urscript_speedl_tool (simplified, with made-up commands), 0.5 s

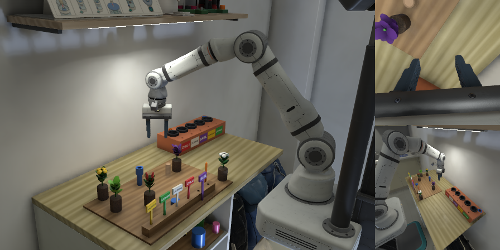R -101 525 1296, 1 100 1, -100 1 -4, 55. Base. Camera 665, 1 35 94, 100 -3 0

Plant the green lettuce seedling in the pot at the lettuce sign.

speedl(in_tool([0.217, 0.080, -0.019, -0.01, 0.00, -0.05]), a=5)
rq_move(128)
set_base([0.000, 0.000, 0.000])
